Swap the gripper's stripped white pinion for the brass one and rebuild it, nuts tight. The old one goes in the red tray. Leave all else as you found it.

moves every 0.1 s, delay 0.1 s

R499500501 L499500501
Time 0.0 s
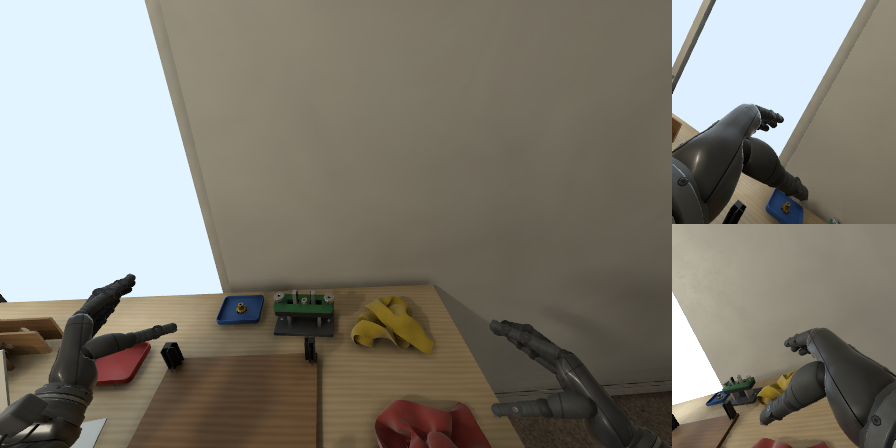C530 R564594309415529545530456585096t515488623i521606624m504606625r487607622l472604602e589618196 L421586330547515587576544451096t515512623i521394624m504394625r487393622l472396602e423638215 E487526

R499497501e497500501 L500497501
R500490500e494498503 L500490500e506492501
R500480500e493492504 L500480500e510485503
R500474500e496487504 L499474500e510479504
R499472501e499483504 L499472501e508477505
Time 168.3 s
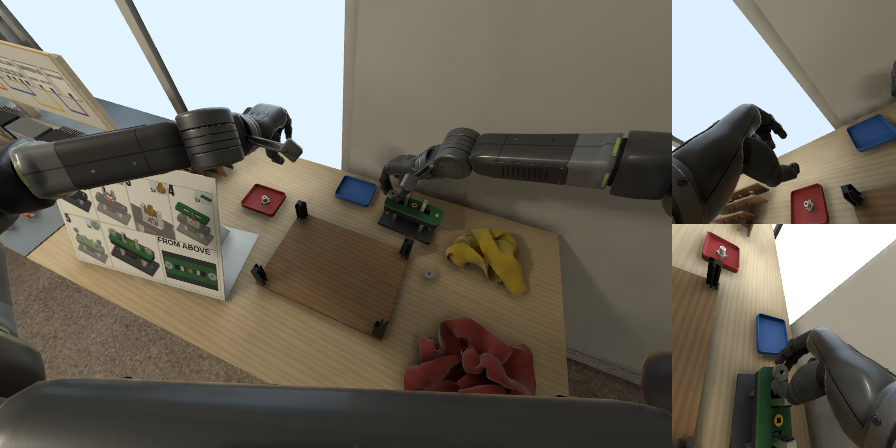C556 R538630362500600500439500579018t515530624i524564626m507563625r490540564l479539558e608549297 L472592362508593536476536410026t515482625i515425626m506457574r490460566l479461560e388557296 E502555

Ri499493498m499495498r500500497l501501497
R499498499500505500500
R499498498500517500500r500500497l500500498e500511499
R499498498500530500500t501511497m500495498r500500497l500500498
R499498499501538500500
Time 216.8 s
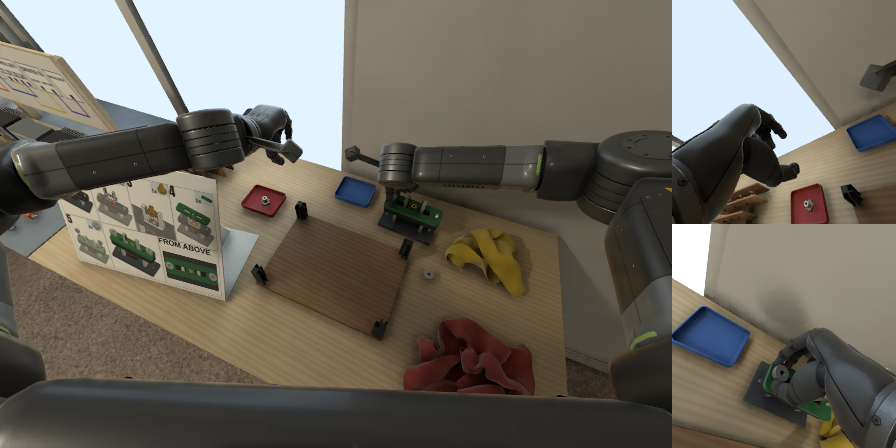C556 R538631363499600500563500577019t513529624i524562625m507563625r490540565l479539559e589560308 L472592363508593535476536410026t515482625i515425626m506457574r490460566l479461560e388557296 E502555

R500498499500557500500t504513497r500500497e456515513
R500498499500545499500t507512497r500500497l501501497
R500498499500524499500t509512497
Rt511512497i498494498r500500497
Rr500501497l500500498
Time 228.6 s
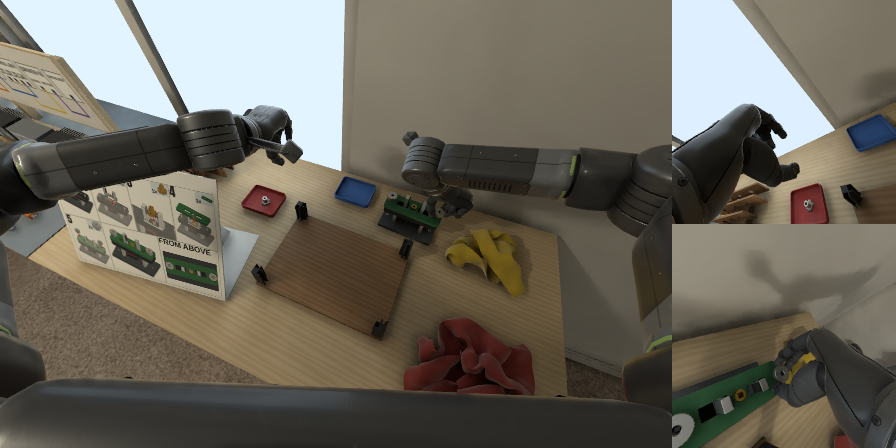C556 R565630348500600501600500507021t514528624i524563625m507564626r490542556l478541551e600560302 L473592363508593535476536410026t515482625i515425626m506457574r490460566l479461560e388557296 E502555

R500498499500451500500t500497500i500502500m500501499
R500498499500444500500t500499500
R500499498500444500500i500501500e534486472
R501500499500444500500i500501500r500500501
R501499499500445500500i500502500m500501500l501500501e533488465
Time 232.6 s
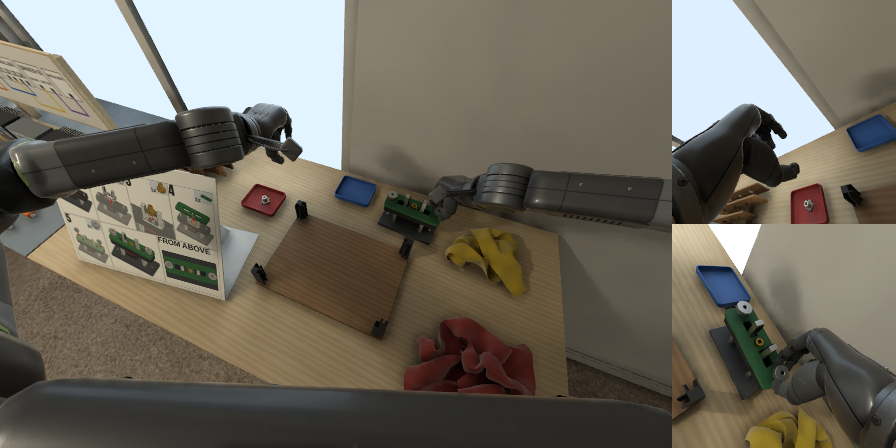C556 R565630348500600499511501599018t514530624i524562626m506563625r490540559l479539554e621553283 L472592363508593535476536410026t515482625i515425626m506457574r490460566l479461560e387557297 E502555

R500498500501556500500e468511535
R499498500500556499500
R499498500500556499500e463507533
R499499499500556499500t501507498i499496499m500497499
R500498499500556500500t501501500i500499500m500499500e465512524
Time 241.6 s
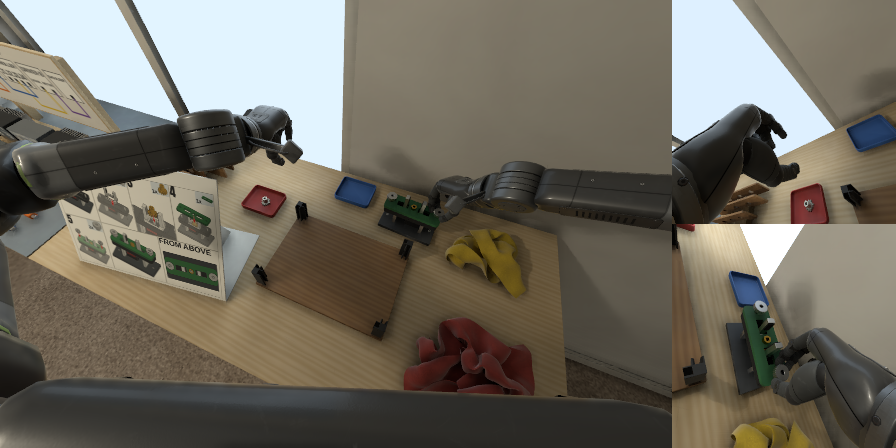C556 R565631348500600500468500595018t516530624i524563625m506564625r491540563l479539556e625549277 L472593363508593535476536410026t515482625i515425626m506457574r490460566l479461560e388557297 E502555

R500498499500553500500t499508498r499500497l500500498
R500498500501556500500t501508498i499496499m500494498l500500498e478512530
R499498500501556499500t501510498i499495499m500493498r500500497l500501498
R499498500500556499500t501510497r500501497l500501498
R500498499500556499500t501511497e462508536
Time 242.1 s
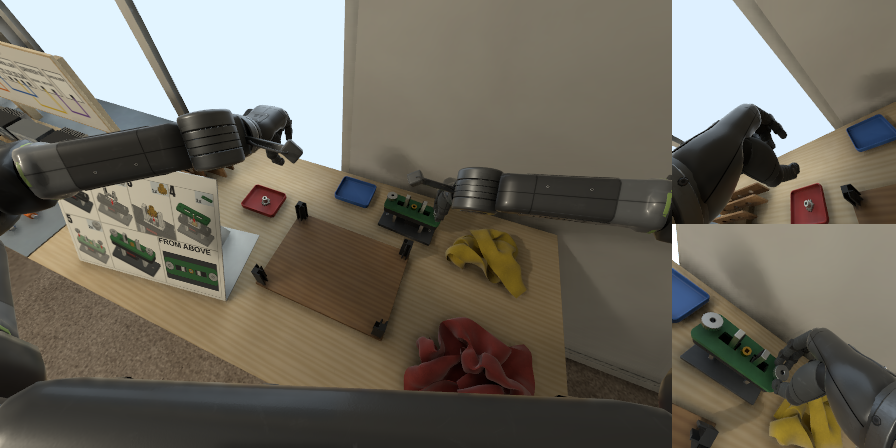C556 R565630348500600500555500584018t514530624i524562625m506564625r490540559l479540553e615557291 L472592363508593535476536410026t515482625i515425626m506457574r490460566l479461560e388557297 E502555

R500498499500556500500t501509498i499496499m500495498
R500498499500556499500t500504499i499499499m500498499r500500501e464509527
R500498499499553500500t500499500i500501500m500501500r500499501l500500501
R500498499499520500500m500501500
R500499499500480500500t500498500i500502500m500502500
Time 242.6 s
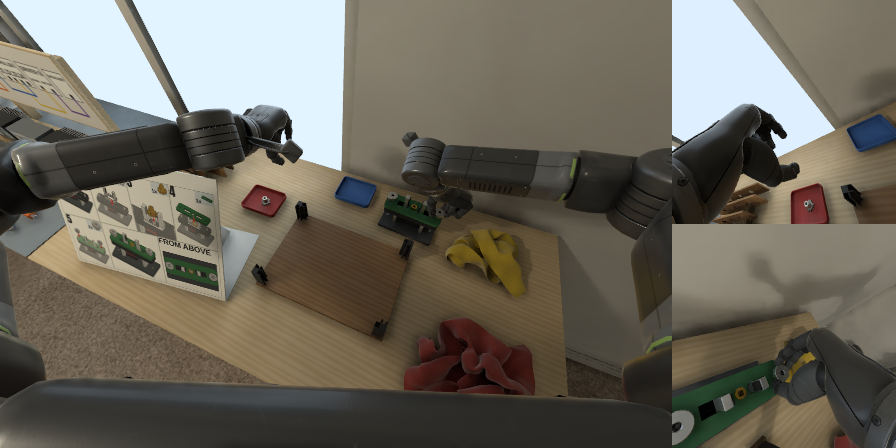C556 R565630348500600500600500506020t514529624i524564626m506565626r490540558l478540552e600562301 L473592362508593535476536410026t515482625i515425626m506457574r490460566l479461560e388557296 E502555

R501499498501452500500t500498500i500502500m500502500e525486484
R501499498500444500500t500497500i500503500m500503500
R500498498500444500500m500501500e535483472
R500499499500443500500t500499500i500502500r500500501l500499501
R500499499500444500500t501500500r500500503l500500502
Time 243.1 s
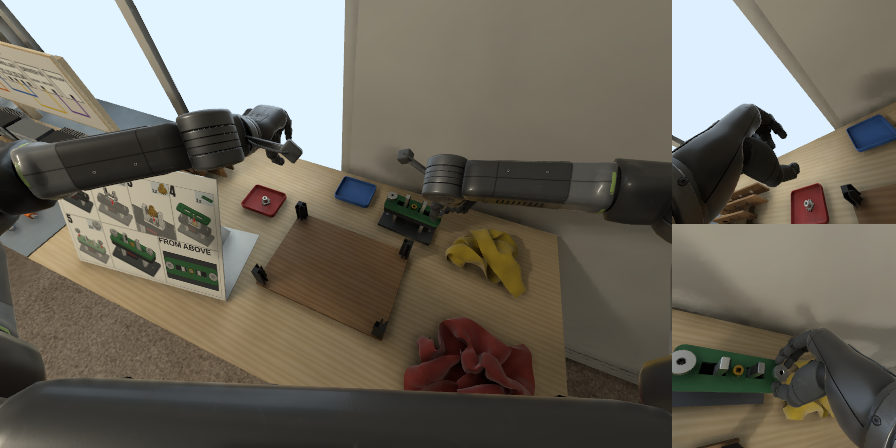C556 R565630348500600500564500577026t514526624i524567626m506568626r490540558l478540553e615555290 L472592363508593535476536410026t515482625i515425626m506457574r490460566l479461560e388557297 E502555

R500499499500443500500t501502500i499497500m500497500r500500508l501499507e531488464
R500499499501444501500t501505500i499494500m500494500
R500499499500447501500m500494500e515480479
R500499499500474501500t500505500i500499499m500499499e505483493
R499498499501513501500t500500499i500497499m500498499
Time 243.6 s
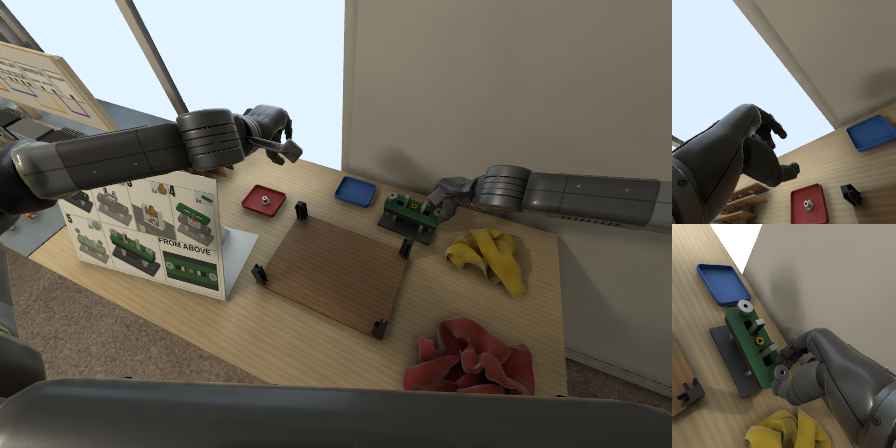C556 R565631348501600499476501597020t515529625i524564626m506564626r490540566l479539560e624548279 L472593363508593535476536410026t515482625i515425626m506457574r490460566l479461560e387557297 E502555

R499499499501541501500t500505498i499495498m500496498r500500499l500500499
R499497499501552500500t501508498i499493499m500494498r500500497l500500497e480511526
R500498499501555500500t501510498m500493498
R499498500501556499500t502510498i499493499r500500497l501500497e468509536
R500499500500557499500t502511497i499493498r500500497l501501498
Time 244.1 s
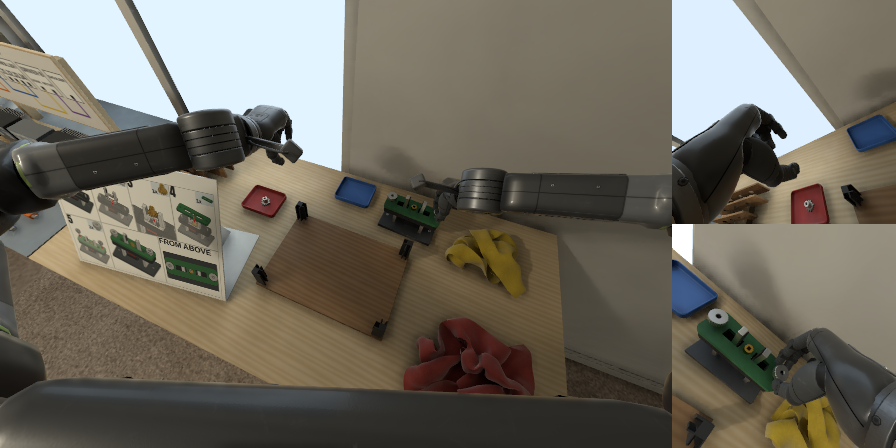C556 R565631348499600500548500588018t514530624i524563626m507563625r490540564l479539557e615553290 L472593363508593535476536410026t515482625i515425626m506457574r490460566l479461560e388557297 E502555

R499498499499556499500r500500497l501501498e462512533
R499499499500556500500t501506499i499497499m500497499r500500499l500500499
R499499499500556500500t500501500i499500500m500499500r500500502l500499501e467514522
R500498499500537500500t500499500i500501500m500501500r500500502
R500499499499495500500t500498500i500502500m500502500
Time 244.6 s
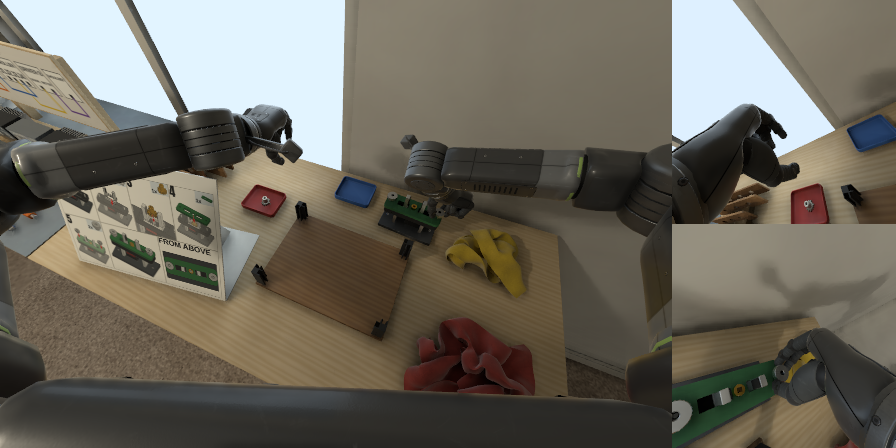C556 R565631348500600501599500511020t514529624i524564626m507564626r490540562l479539556e600559302 L472592363508593535476536410026t515482625i515425626m506457574r490460566l479461560e388557296 E502555

R500499499499461500500t501498500i500502500m500502500
R500498498500446500500t501497500i500503500m500502500e529486480
R500498499500444500500t500499500m500502499
R501499499500443500500e534486470
R501500499500444500500i500501500r500500502l500500502
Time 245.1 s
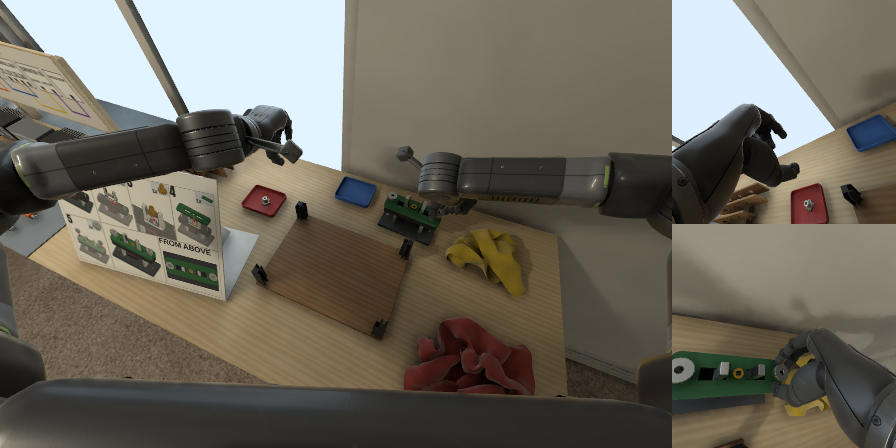C556 R565630348500600499569500572026t514526624i524567626m507567626r490540563l479539556e613553292 L472592363508593535476536410026t515482625i515425626m506457574r490460566l479461560e388557297 E502555

R500499499500444501500t501500500e533487464
R500499499500445501500t501506500i499492499m500495500r500501503l500500503
R500499499500448501500i499492499e519488474
R501498499501455501500
R501498499501473501500t500502499i500498499m499499499
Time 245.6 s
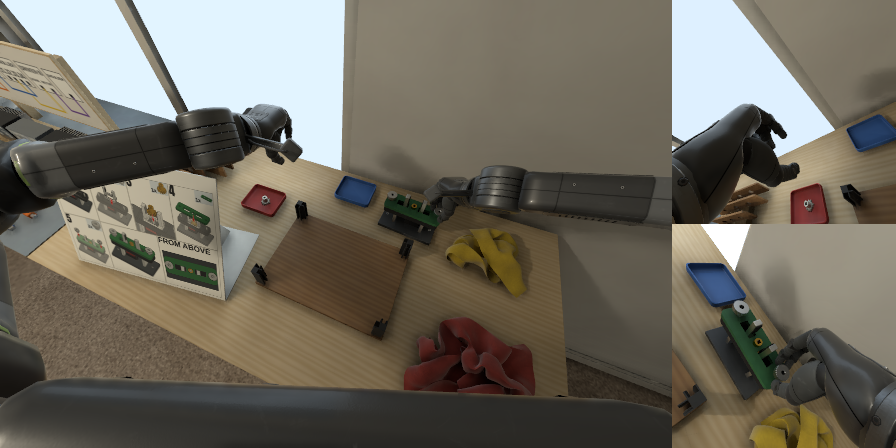C556 R565631348501600499482501598020t515529625i524564626m507565626r491540566l479539559e625548279 L472592363508593535476536410026t515482625i515425626m506457574r490460566l479461560e387557297 E502555

R500499500501489501500t500507498i499496499m499497499r500500498l500500499
Rt500511496i499494498m499496498r500500497l500500497
R500498499t500512496m500496498l501500497
Rt500512497i499493498m500495498r499500497
R500498499500513500500r499500497l501501497
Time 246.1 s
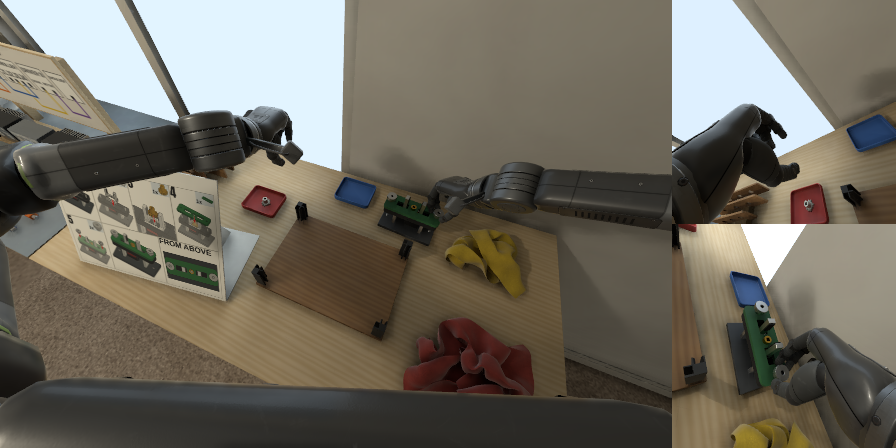C556 R565631348500600500466500594019t515530624i524564626m506564625r491541563l479539557e625547278 L472593363508593535476536410026t515482625i515425626m506457574r490460566l479461560e388557297 E502555

R500498500500533500500i499492498
R499498500500549500500r500500497
R500498500500555500500r500501497l500500498
R500498500500556500500
R500498500500556499500i498494498r500501497l500500498e468511536
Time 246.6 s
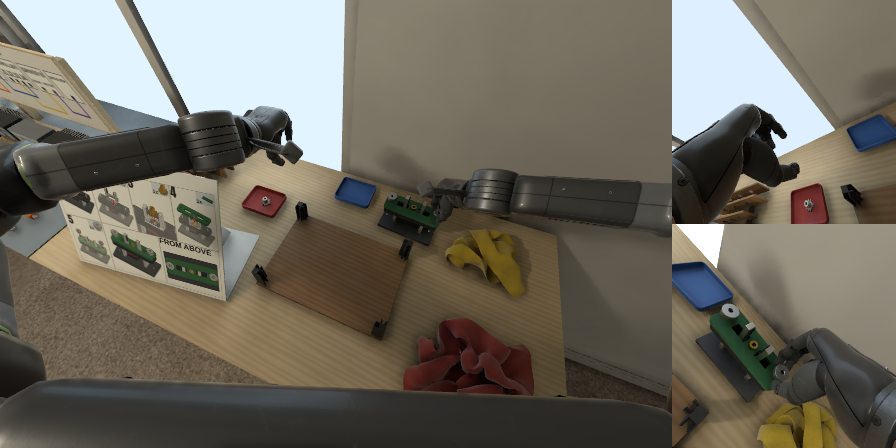C556 R565631348499600500532501595018t514530624i524562626m506564625r490541559l479540554e619555287 L472593363508593535476536410026t515482625i515425626m506457574r490460566l479461560e388557297 E502555

R500498499500556499500e463506537
R500498499500556499500
R500498499500557499500t501506498i500497499m500498499e463511528
R500498499500555499500t501500500i501500500m500499500r500500501l500500501
R500498498t500499500i500501500m500501500
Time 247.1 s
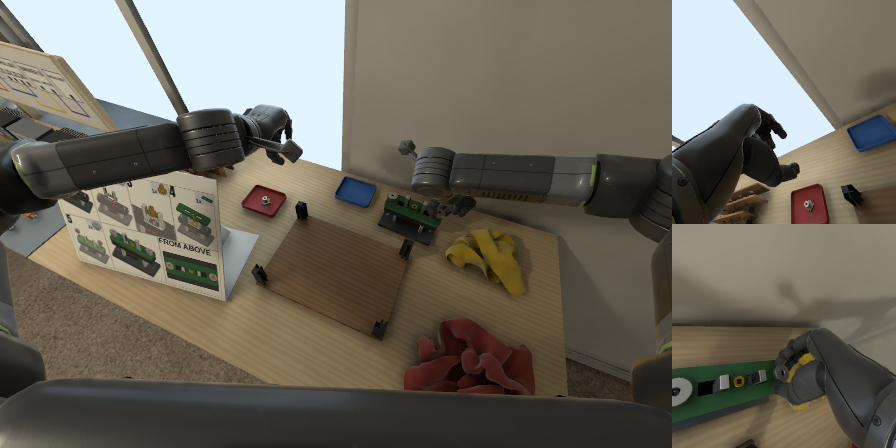C556 R565631348500600500597500526019t514529624i524563626m506564625r490541557l479540552e601560301 L473592363508593535476536410026t515482625i515425626m506457574r490460566l479461560e388557296 E502555

R500499498499490500500t500498500i500502500m500501500e504495498
R501499498499458500500t500497500i500502500m500502499
R501499498500445500500t500497500i500502500m500502500
R501499498500444500500i500502500m500502500e533487474
R500499499500443500500m500499500
